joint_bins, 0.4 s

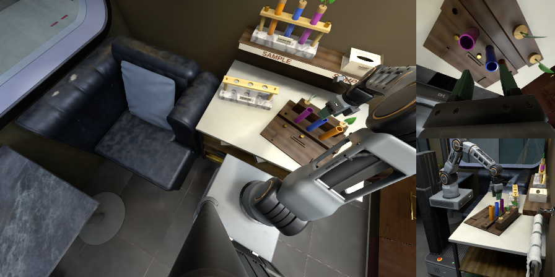R joints 14 26 97 0 56 -57, 518 -116 184, 0 0 -100, 68 -73 0, 52. Torso joints 499. Base. Camera -10 193 701, 33 17 -93, 47 -88 0

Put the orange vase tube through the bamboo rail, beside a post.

158 138 117 129 131 147 141 128 128 128 128
